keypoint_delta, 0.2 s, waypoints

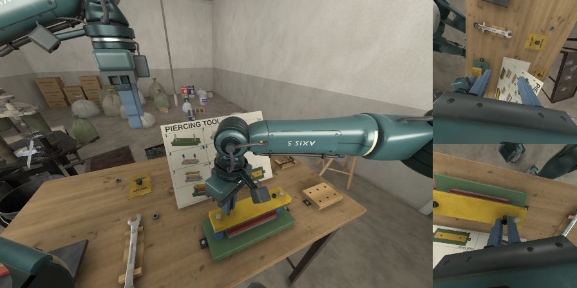R 31 338 234, 1 100 0, -70 0 -72, 12. L -173 114 299, 0 100 0, -37 0 93, 58. Base. Camera 473, 0 53 85, 100 0 0

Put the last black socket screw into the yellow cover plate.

R500505500492500492508500508 B500500500
